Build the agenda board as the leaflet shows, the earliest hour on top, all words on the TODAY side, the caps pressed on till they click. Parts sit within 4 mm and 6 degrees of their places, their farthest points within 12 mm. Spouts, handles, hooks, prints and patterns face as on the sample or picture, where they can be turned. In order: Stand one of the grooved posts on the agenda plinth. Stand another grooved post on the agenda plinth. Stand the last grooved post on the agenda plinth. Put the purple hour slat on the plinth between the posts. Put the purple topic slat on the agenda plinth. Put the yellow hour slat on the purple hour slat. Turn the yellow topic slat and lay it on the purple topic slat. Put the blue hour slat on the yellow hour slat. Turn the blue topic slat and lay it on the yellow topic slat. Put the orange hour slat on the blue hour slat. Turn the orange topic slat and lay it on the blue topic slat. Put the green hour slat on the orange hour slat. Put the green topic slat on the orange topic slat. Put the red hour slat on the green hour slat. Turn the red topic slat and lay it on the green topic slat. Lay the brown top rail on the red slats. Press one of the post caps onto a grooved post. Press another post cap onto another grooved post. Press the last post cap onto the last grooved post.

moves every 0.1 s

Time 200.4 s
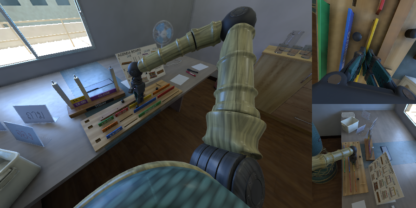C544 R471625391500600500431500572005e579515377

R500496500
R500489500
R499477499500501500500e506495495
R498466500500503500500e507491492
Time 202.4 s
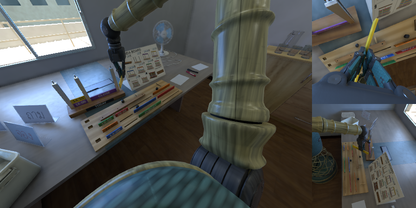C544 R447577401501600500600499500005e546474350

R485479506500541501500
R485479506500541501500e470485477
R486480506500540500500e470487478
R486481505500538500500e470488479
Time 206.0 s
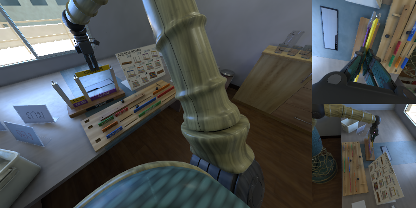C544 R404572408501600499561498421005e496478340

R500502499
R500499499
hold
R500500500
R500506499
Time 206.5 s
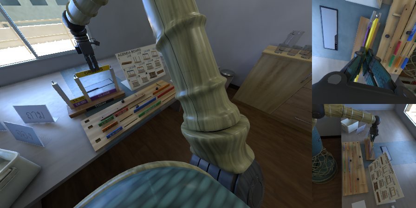C544 R404572408501600499561499421005e496478340

R501514499
R501526499
R501536499e495510510
R500542499e494513512
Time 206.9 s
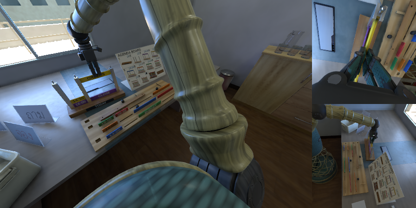C544 R404583408501600499561498421005e494480343

R500544500e492514512
R500541500
R500536500
R500530499
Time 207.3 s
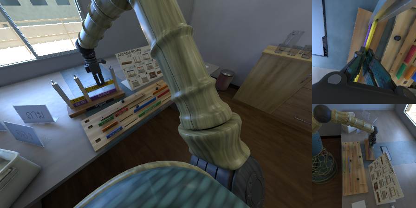C544 R404601408501600499561498421005e490486347

R500525499
R500518500
R500512500
R500506499
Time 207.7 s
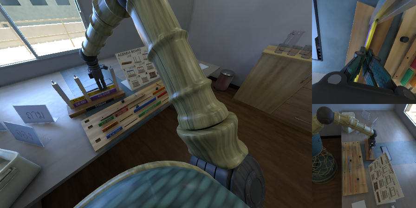C544 R404610408501600499561499421005e487489349

hold
hold
hold
hold
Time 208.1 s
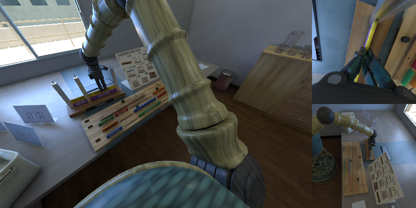C544 R404611407501600499561499421005e487489349

R500500500500500500518
hold
hold
hold
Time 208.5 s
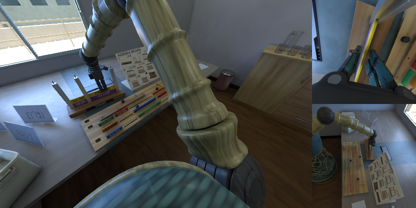C544 R404611407501600499561499421024e487490349

R500496500e503500502
R500489500e505497501
R504482496
R509478488
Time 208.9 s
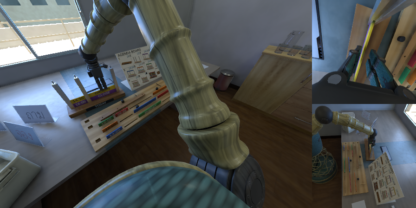C544 R405606406501600499561499421024e490488348

R516481477
R525488467
R529496459e523473480
R529500456499499499500e522476480
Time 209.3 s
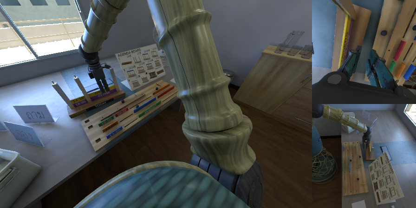C544 R416601391501600499561499421024e498476339

R526503455499498499504e518478478
R523506453e514480478
R521507452500498500500e511482478
R520509452500498500500e509484478
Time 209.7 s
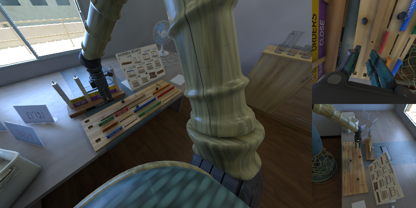C544 R426604371501600500564499423028e504467329

R519510452499498500500e507486478
R518509452499498500500e506487478
R519509451500497500500e506488477
R519509452500497500500e505489477
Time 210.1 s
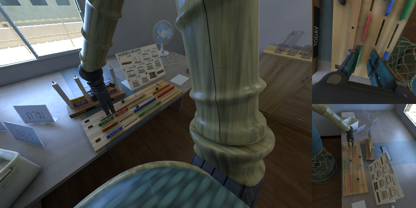C544 R435608349500600500566500425028e507460318

R519510452499498500500e503490478
R518512453499498499500e500492479
R516518460499498499500e493496485
R511526471e483503494
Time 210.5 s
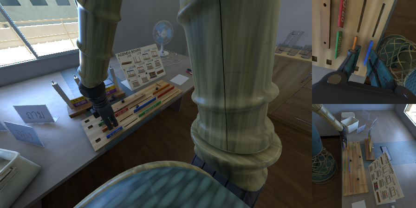C544 R442613332501600500568499427028e506457309

R506528483499499500500e479507502
R502523493e482508506
R500513499e489506505
R500505500e496503503
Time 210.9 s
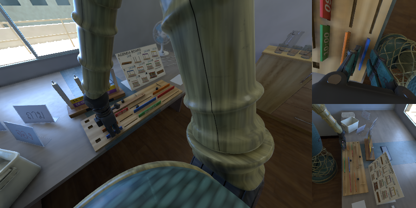C544 R444623328501600499569499428028e498460309

Re500500501
hold
R500500500
R500500500500500500472
R500500500
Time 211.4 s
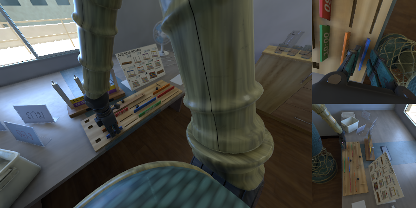C544 R444623328501600499569499428025e498460310

hold
hold
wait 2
R500496500
R500489500
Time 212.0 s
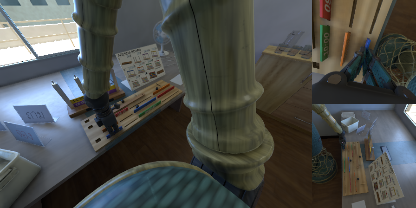C544 R444623328501600499569499428005e499460309

R499478501
R497466502e529488493
R491461508e530490495
R482461518500501500500e521495500
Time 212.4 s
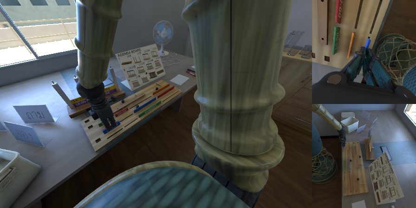C544 R442612329500600499569499428005e510455307

R473465526500502499500e509499506
R469469530500502500500
R468471531500502500500
R469472530500502500500
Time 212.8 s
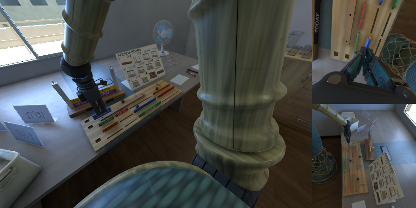C544 R429595342501600499567499426005e511456310

R468471530501502500500e492506510
R468471530501502500500
R469472531
R468472531500502501500
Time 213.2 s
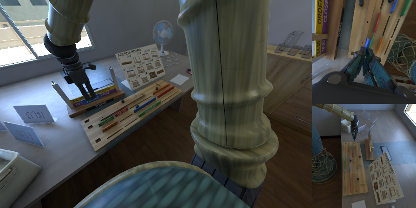C544 R415582355501600499565499424005e507459314

R468472530e486509511
R469471530501502500500e484510512
R470472529501502500500
R471474527
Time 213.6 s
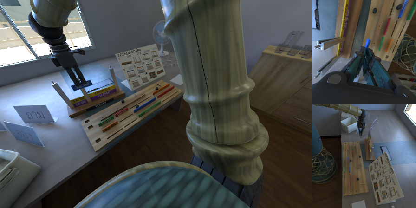C544 R403571367501600499563499422005e499464320

R477480522501501501500
R484486515
R492492508500501500500
R497496503
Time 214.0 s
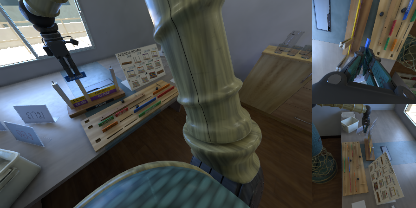C544 R394563376501600499561499421005e494467322

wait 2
R500500499
hold
R499500500
R494499501
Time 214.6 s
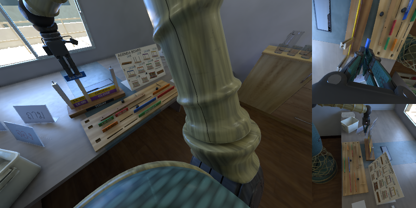C544 R393563376501600499561499421005e494467322

R486498503
R474497506e482513506
R464496508e474519508
R460497510e468523508
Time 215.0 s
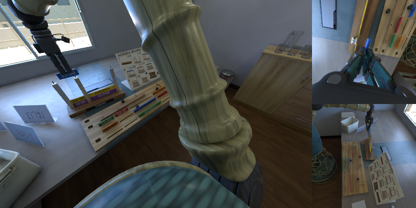C544 R381561379501600499561498421005e485473324

R460498510e468524507
R471507507e476520506
R484516504
R494517502
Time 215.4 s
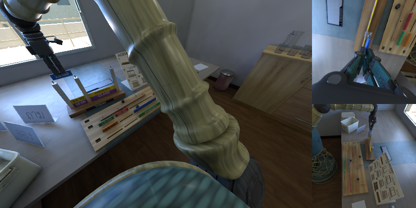C544 R370565382501600499561499421005e474482327

R499515500
R500512499
R500509499
R500505500
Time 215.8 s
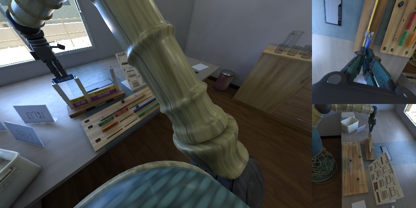C544 R370570382501600499561499421005e473483328

hold
hold
hold
R500506499
R501514499501500501500
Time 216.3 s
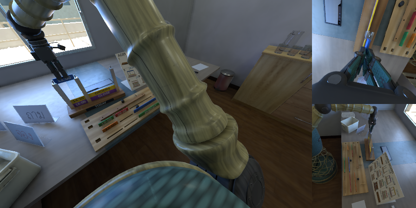C544 R370571382501600499561499421005e473483328

R501520499503500503500
R501523498506500505500e505493495
R501527497512500509500e506486484
R501530497516500512500e505481474
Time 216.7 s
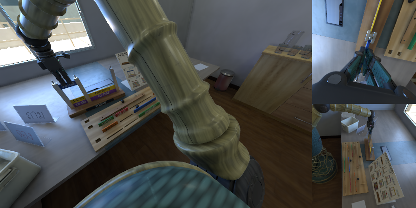C544 R370580381495600506561508421006e474480325

R502528498514500510500e500486475
R501527499510500507500e495495483
R500530500e491503493
R500529500
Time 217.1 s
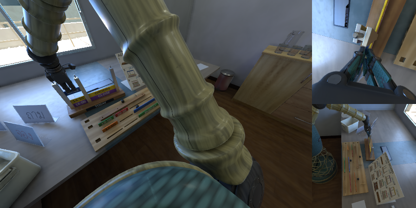C544 R371592380482596523559529424007e473477318

R500522501
R500514501
R500506500
hold
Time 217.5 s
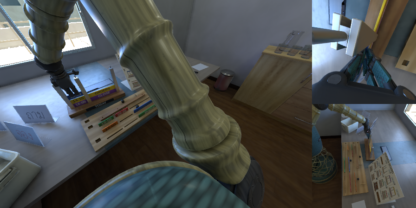C544 R371601381482596523559529424006e470480319

hold
hold
R500500500500500500517
hold
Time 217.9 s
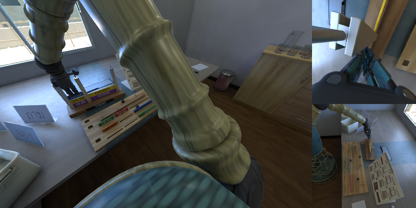C544 R371601381482596523559530424007e470480319

hold
hold
R500499499
R500493500
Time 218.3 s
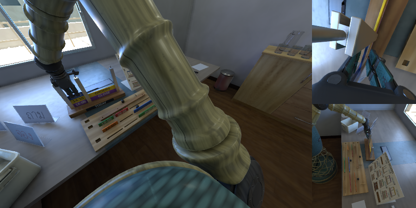C544 R371600380482596523559529424023e470480319

R501486499
R506480492
R512478483
R521484471e520477479
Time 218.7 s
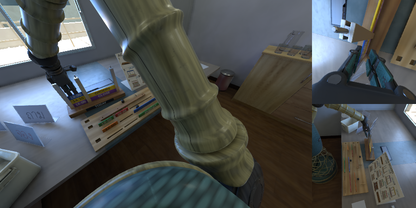C544 R374593377482595523559530425023e474475314

R530493464e523476475
R539500468e525477479
R545503477498500499504
R548507492497499497500
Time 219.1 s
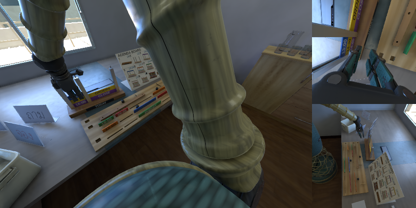C544 R392592363482596523559529424026e485464306

R550511505496498496500
R550512511496498496500
R551512513496499496500e532496522
R551512512496499497500e533497523
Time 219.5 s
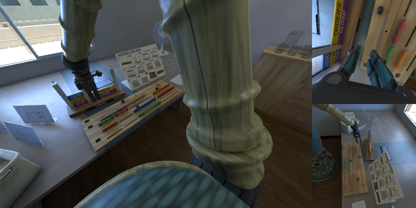C544 R412597367486597518562522425027e499461312

R550512513496499497500e531497520
R550512513497499496500e530498519
R550511512497499496500e531500518
R550511512496498496500
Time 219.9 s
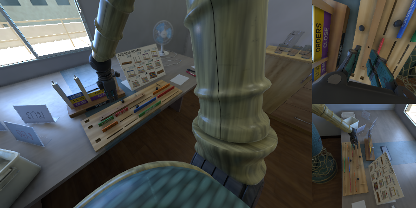C544 R437603373491599511565515425027e513460321

R550511513496498496500
R550512513497499496500
R550512512497499496500e531503515
R550511512497499497500
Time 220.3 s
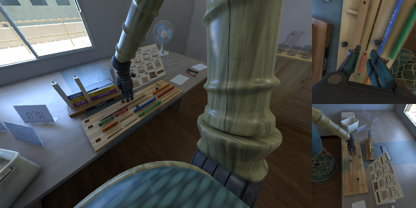C544 R459608379495600506567508426027e527461328

R550512512496499497500
R549514512496498496500
R546517511497498496500e524507515
R536523509498499497500e513510517
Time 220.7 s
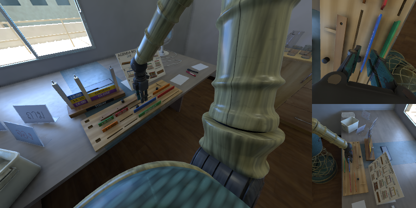C544 R480615384499600500569501427027e541464335

R523529506e499511518
R510526503
R503518501500500499500
R500509499
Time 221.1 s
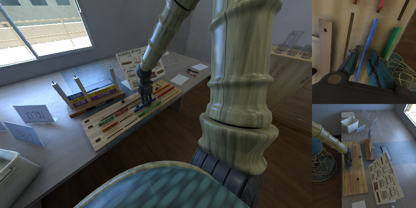C544 R484625385500600499569499428027e539468342

hold
hold
R500499500
R500499500500500500472
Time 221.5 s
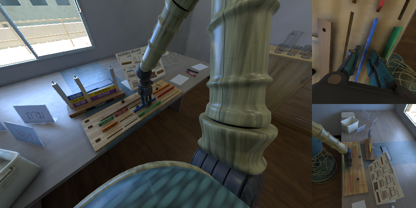C544 R484625385500600500569500428027e538468342

hold
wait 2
R500500500
hold
R500499500
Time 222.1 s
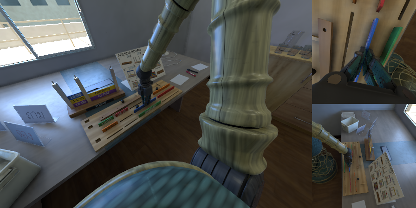C544 R484625385500600499569500428005e538468342

R500493500
R500485500
R499474499500499500500
R496466499500495500500e522490485
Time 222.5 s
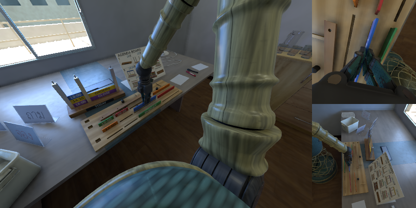C544 R484619385500600500569500428005e542466338

R487463499500484500500e526495491
R478467498500472500500e524502500
R472473498500465500500e519508509
R470477497500462500500e516512516
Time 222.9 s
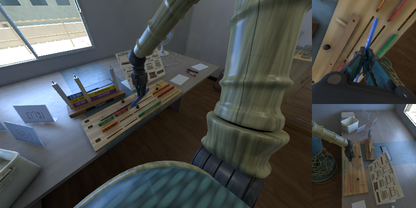C544 R476604384500600500591500459005e552466337

R469479498500461500500e513514519
R469480497500461500500e509515520
R469480497500461500500e506516520
R470480497500461500500e504516520
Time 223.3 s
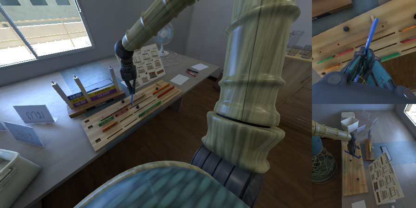C544 R462595383501600500598499517005e556472345

R470480497499461500500
R469479498499461501500
R468479497500461501500
R469480497500461500500e491515518
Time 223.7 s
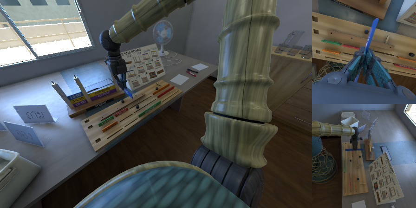C544 R448586382500600500571500570005e554478353

R470480497500461500500e490516518
R470480497500461500500e488514516
R469479497500460501500
R469480497500460501500
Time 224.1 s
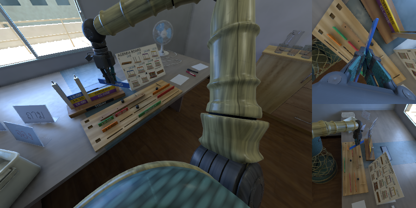C544 R435577381500600500519500598005e548484360

R469480497500461500500
R470480497500461500500e479512512
R471481497500464500500e481513511
R475484498500468500500e482511508
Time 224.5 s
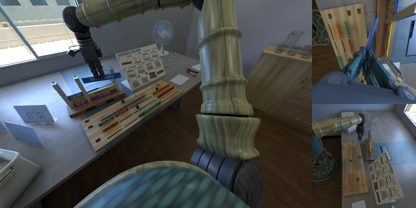C544 R422568380501600500461501592005e539489365

R481488498500476500500e486507505
R488491498500484501500
R495496499500492501500
R499499500
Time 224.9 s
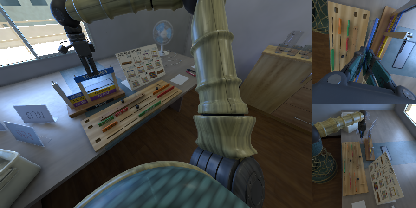C544 R416564379500600499439500579005e535491367

hold
hold
R498499506
R497499514
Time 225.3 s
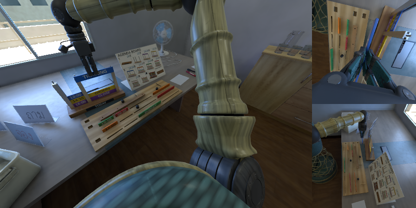C544 R416564382500600499439500579005e534491367

R494500525501500500500
R491501534e489510507
R490500538e487512509
R491500538e487511507
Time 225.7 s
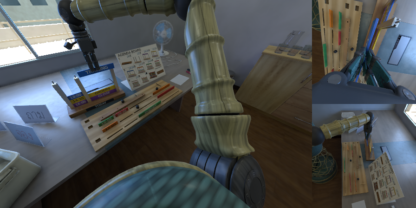C544 R412565396500600500439500579005e530496370

R493499529e490508504
R496500517
R498499507
R499499502
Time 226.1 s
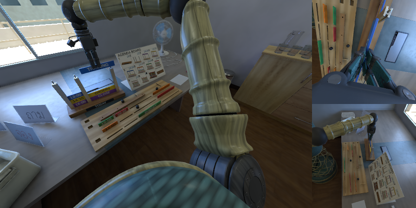C544 R410564403500600500439500579005e526498371

R500499500501500500500
hold
R499500499
R494499500
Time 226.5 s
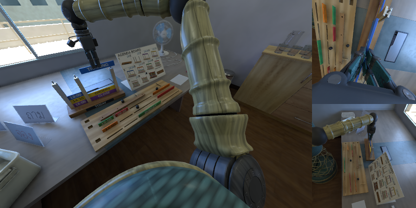C544 R410564403500600501439499579005e526498371

R488499501
R481499502
R476500503501500501500
R481506502
